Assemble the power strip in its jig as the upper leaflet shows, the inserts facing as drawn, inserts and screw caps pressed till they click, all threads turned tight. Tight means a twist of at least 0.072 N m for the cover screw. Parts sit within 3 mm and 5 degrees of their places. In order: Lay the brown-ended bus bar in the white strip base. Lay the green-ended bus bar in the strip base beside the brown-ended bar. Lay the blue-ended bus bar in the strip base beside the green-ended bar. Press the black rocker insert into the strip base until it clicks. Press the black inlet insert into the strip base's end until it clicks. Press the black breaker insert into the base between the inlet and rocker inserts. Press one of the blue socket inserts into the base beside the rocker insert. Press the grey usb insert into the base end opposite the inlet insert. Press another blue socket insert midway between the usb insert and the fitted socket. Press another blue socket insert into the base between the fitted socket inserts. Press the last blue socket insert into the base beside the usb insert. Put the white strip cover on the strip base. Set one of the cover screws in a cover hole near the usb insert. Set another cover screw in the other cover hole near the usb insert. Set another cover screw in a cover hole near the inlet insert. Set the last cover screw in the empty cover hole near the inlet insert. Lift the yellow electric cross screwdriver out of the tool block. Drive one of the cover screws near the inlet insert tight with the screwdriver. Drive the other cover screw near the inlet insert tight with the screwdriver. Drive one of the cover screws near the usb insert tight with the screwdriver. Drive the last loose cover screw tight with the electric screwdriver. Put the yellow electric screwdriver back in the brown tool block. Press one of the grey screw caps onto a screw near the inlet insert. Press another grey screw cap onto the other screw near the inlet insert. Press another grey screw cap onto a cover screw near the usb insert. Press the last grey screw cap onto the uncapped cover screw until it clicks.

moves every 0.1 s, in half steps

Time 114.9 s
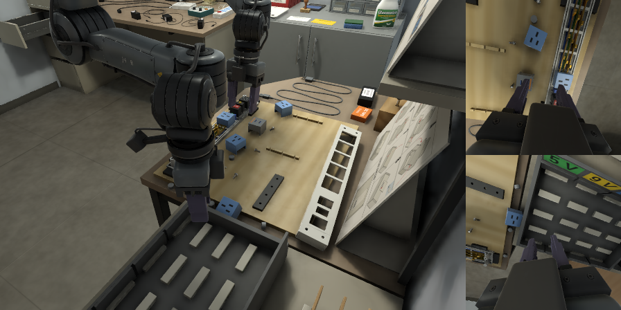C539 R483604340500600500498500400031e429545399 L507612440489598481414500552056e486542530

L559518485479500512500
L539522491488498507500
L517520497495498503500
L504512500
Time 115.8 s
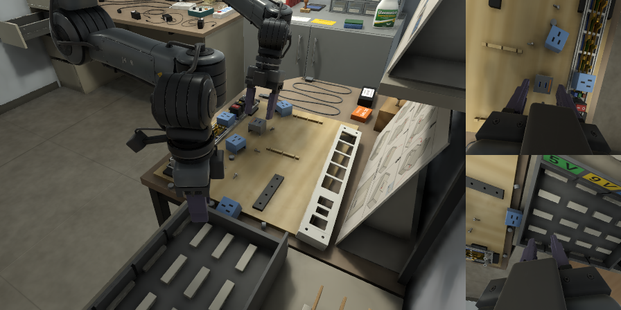C539 R484604340500600500498500400031e429545399 L516617438482594471414500551056e486543526

L499510498
L499518498
L499524498
L499526498500502500500
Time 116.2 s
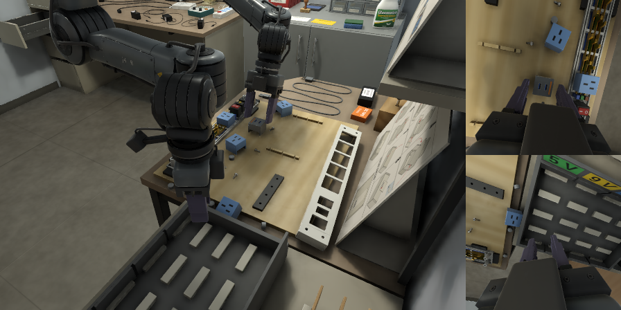C539 R484604340500600500498500400031e429545399 L515620438482594471414500551056e488543526

L500522500499502498500
L500514500
L498508501500500500460
L500504500500500500460
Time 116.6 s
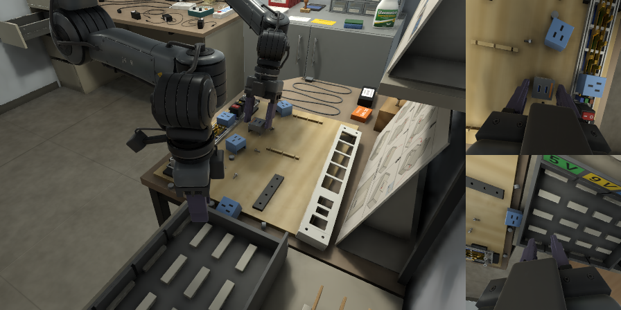C539 R484604340500600500498500400031e429545399 L515624438483594471415500552056e490543527

L502502499500500500460
hold
L500500500500500500460
L500500500500500500460
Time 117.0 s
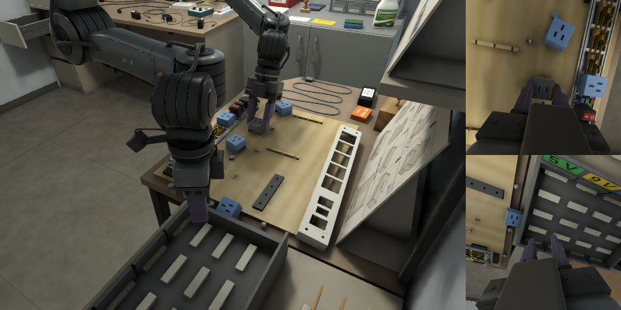C539 R484604340500600500498500400031e429545399 L515624438482594471415500552040e490543527

L500498500
L500494500
L500486500
L500476500
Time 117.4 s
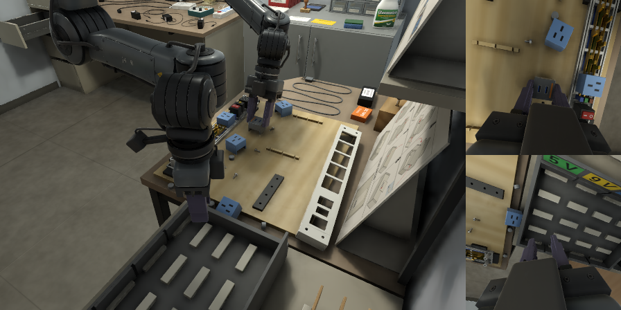C539 R484604340500600500498500400031e429545399 L515623438482594471415500552039e489543527

L497466499
L489462493
L475466482
R499500498 L453476468
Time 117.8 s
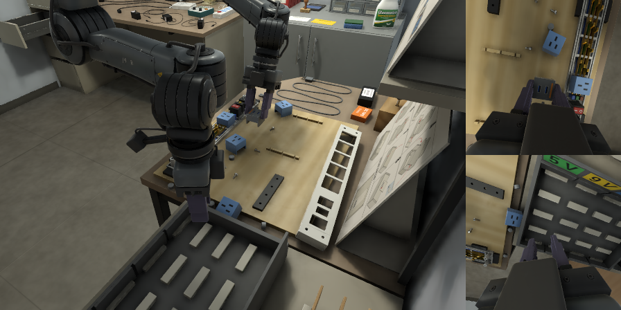C539 R484604340500600500498500400031e429545399 L513615436482594471415500552039e486543526

L434484453
L418492442
L409498434
L404500434
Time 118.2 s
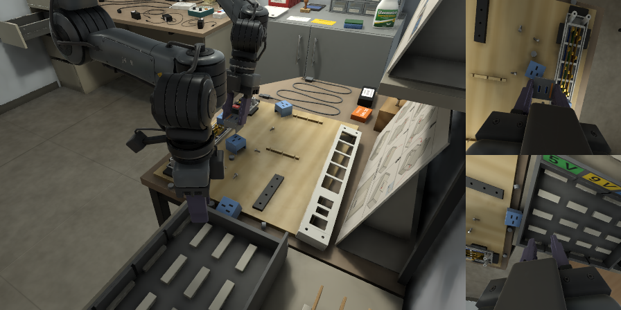C539 R483604340500600500498500400031e429545399 L496613424482594471415500552039e486543523

R500500500 L404498434
L406500437
L413504440
L431510451
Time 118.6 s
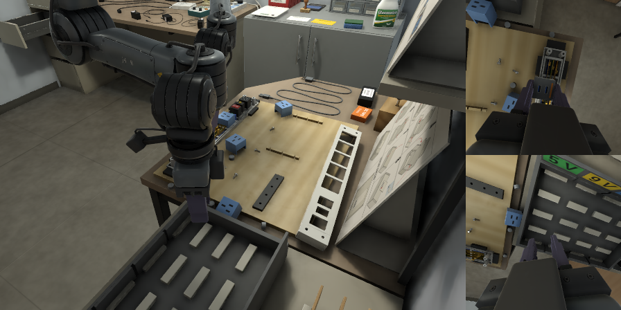C539 R483604340500600500498500400031e429545399 L475614410483594471415500552039e490545514

L448516464
L470524481
L489526493
L497520499
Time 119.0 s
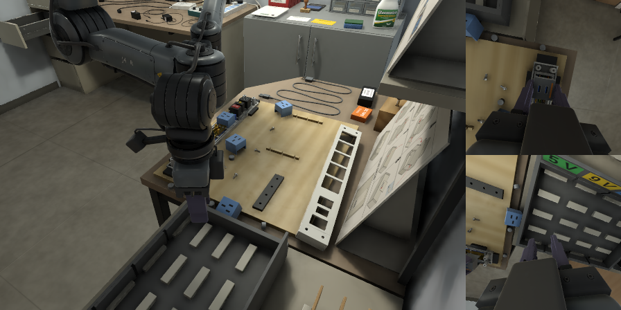C539 R483604340500600500498500400031e429545399 L468618405482594471415500552039e490545507

L500514500
hold
hold
L500500500500498500500
